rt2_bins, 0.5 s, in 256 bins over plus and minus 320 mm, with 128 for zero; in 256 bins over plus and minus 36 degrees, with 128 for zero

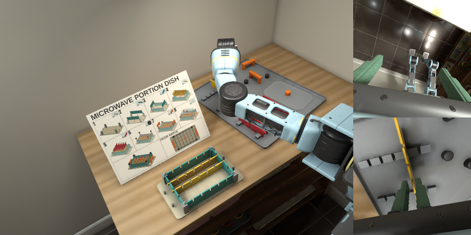R -68 -805 67, -1 0 -100, -100 5 1, 13. L 387 193 247, 0 0 -100, 0 -100 0, 110. Base. Camera 695 -97 905, -39 -60 -70, -76 64 -13

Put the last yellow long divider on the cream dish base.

0 128 128 117 128 128 128 224 128 128 128 128 128 128 0 128 128 128
